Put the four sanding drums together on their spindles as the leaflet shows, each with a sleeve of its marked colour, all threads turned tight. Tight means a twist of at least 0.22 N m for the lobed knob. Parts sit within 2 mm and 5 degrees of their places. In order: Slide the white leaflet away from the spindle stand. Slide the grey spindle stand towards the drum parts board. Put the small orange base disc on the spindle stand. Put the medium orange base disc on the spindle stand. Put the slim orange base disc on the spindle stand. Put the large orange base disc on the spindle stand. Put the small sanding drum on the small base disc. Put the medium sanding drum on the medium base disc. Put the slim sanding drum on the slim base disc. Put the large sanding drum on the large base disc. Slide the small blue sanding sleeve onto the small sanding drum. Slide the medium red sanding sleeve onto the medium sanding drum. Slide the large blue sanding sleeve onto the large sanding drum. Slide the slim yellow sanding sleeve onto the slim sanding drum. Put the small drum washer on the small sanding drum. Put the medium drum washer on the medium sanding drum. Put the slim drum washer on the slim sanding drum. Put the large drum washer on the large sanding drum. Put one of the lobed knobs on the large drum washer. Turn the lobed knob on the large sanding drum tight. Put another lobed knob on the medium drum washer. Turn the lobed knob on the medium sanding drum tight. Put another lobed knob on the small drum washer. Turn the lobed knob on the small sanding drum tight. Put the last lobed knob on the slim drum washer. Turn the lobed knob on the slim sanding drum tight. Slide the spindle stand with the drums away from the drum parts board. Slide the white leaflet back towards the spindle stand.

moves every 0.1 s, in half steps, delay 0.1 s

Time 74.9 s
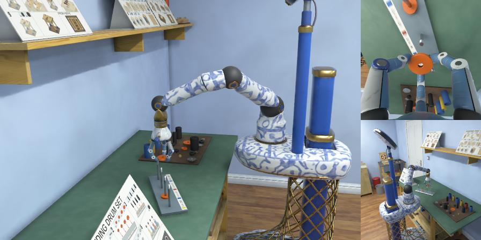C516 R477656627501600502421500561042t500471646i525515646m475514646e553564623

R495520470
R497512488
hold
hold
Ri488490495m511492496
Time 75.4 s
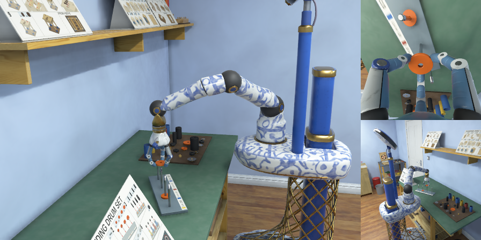C516 R476659621501600501421500561042t500471646i525515646m475514646e552568621

R500502500
R500510500
R500518500
R500520500
R500516500
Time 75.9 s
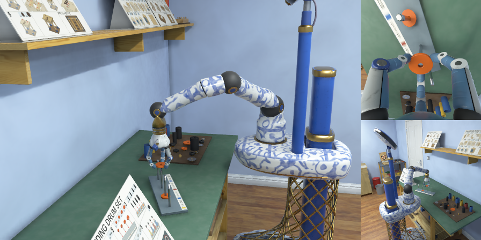C516 R476662621501600501421500561042t500471646i526514646m475514646e552569621

R500514502
R500514502
R500516500
R500520500
R500530500
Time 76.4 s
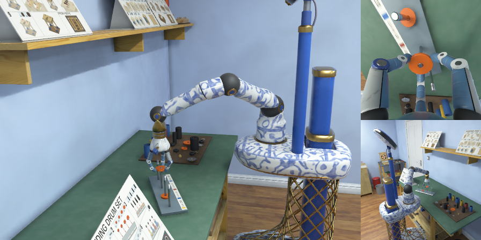C516 R476667621501600501421500561042t500471646i526514646m475514646e551571620

R500544500
R500554500
R500558500
R502558500
R500552500e488532495
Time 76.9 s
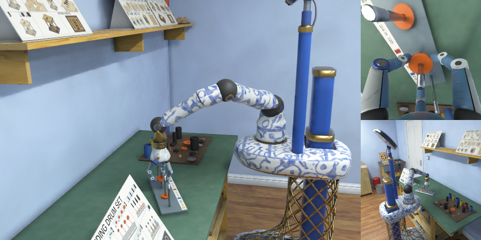C516 R476678621501600501421500561042t500471646i526514646m475514646e548577620

R500538500e494526493
R500526502t500509497i491493497m508493497
R502512500t500503499i497498499m503498499
R502504500500498500500t500499500i501500500m500501500
Rt500499500i501501500m499501500
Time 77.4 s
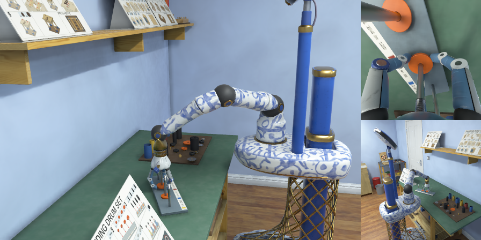C516 R477687621501600501421500561044t500470647i526515646m474515646e546583619

Rt500498500i502501500m499501500
Rt500498500i502501500m498501500
Rt500494500i506503500m495503500
Rt500491500i509505500m492504500
Rt500491500i509505500
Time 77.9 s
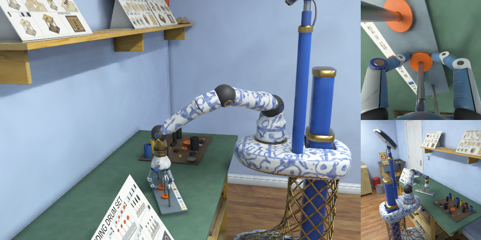C516 R477687621501600501420500561053t500465647i530517646m471517646e546583619

Rt500496500i507504500m495503500
R500496500t500501500i505503501m497502500
R500480500t500502500
R500464500i499499500m500500501
R500448502i496498500m501499500
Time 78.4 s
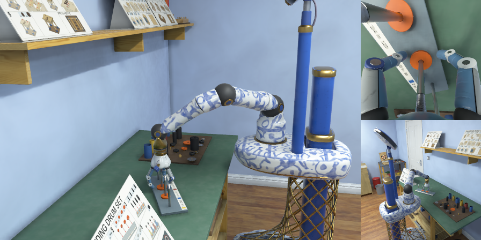C516 R477685621501600501420500561067t500460647i538522647m464521646e546582619

R499438504t500504500m503498500
R502428516t500505500i496498500m505497500
R506424534500502500500t500505500i496497500
R513426561500504500500i495497500m504498500e517446520
R516432583500508498500i498499500e515448527
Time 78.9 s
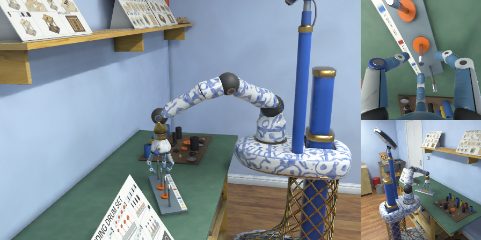C516 R477669625501600501421500561057t500465647i533519647m468518647e550570621

R519444594500510498500i498499500e510452533
R521456602501510498500i498499500
R522466606502510500500
R522474608502512500500
R521480610500512500500
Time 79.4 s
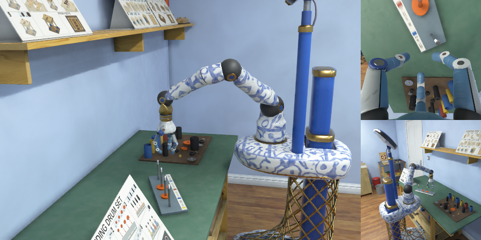C516 R482655649501600500426500567052t500466647i529517647m471517647e553557630

R521484610500512498500e491484541
R523488610501512498500e489490540
R523492610502512500500e486492543
R523498612500512500500e482494545
R521502612500512500500
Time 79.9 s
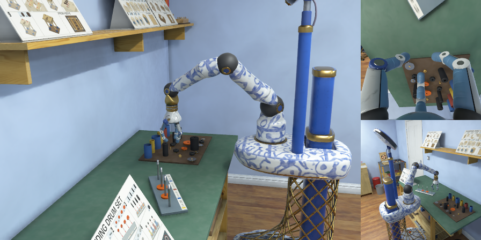C516 R489651681501600500435501576051t500466647i529517647m471517647e551552642

R521506610502512500500
R523510610502512500500
R523514610500514500500
R523520610500512500500e471522559
R522528608502512500500
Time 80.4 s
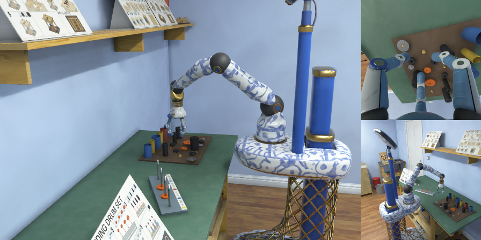C516 R494653708501600499443501582051t500466647i529517647m471517647e545553657

R521534604502512500500
R520544600500510502500
R518554590500506502500
R514560573502504501500
R510560549e478542538
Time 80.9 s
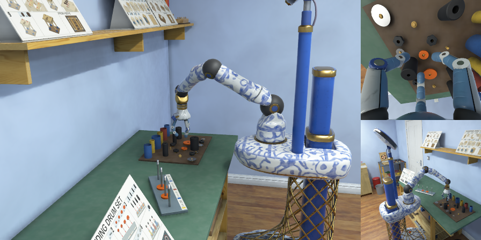C516 R500664735501600499451502587051t500466647i529517647m471517647e538562675

R506550525500502500500e483536523
R502536510
R500518502
hold
R500500500
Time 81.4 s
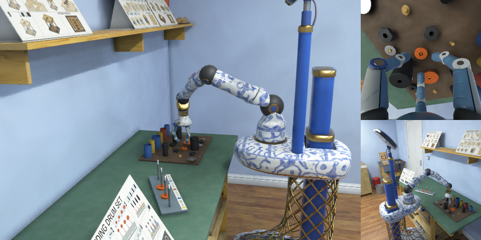C516 R502676742502600499452502588051t500466647i529517647m471517647e534570682

hold
R500504500
R500516500
R500530500
R500544500502500501500
R500548500
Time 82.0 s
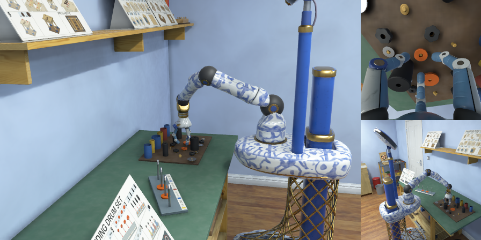C516 R502678742501600499452501588051t500466647i529517647m471517647e534572682

R500540500
R500528500t500504500i496498500m504498500
R500514500t500510500i492495500m509495500
Rt500512500i489494500m511494500
Rt500512500i490494500m511494500
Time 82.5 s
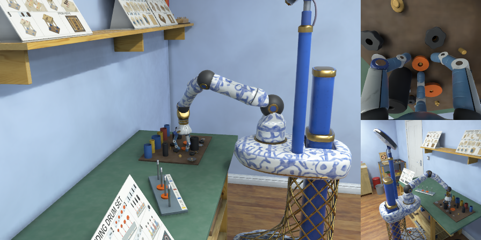C516 R501688742501600500452500588043t500471647i526515647m474515647e532577684

Rt500504499i495497498m505497498
Rt500506496i492495495m507495495
Rt500507496i490494495m508495495
R500496500i491495496
R500482500
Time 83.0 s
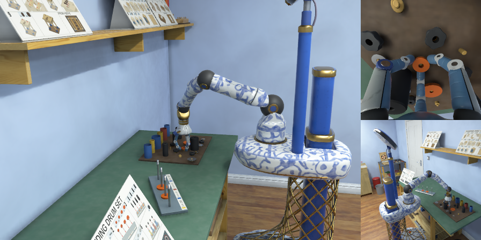C516 R502688742501600500452500588029t500477646i520511646m481511646e532577684

R499470494
R499464478i492495496
R497464455e507472459
R494462432e511466442
R491462414e516462432
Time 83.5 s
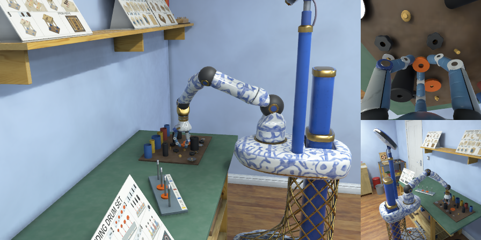C516 R501681738500600500452500588029t500477646i520511646m481511646e533571679

R493462403t500508497i490494496m509495496e521462427
R493466397t500510496i489493495m511494495e525464424
R493468395i488492495e528468427
R490470393e530472429
R490472393e531476433
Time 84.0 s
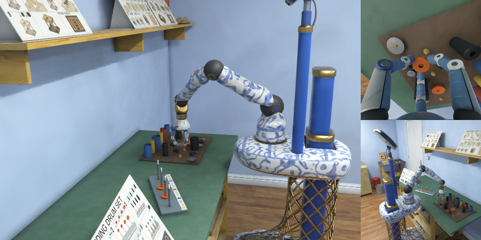C516 R499671712500600501452499588029t500478646i520511646m481511646e540561659

R490474393i489494495e534480436
R490476393t500507497i492496496m507496497e534484438
R492476393e535486440
R492476393e536488444
R490478393i492495496m507495497e537492448
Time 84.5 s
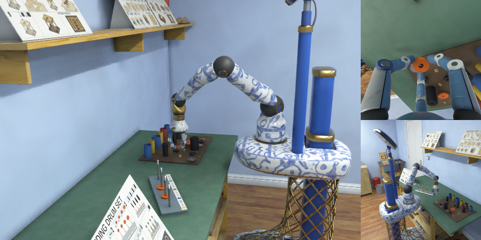C516 R496665686500600501452499588029t500478646i520511646m481511646e549555641

R490478393e535496450
R490478393e534500453
R492480391e532502455
R492482391e529506458
R492484391e525510461
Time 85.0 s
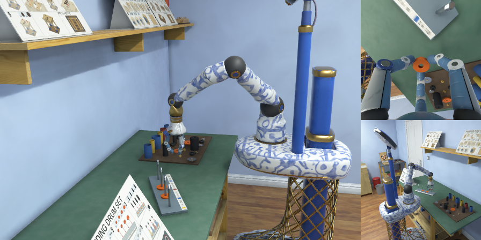C516 R493659655500600502452499588029t500478646i520511646m480511646e559554628

R490484393e522512464
R490486391e520516464
R490486391e516520465
R492488391e513524468
R492490391t500508497i491493496m509495496e509526469
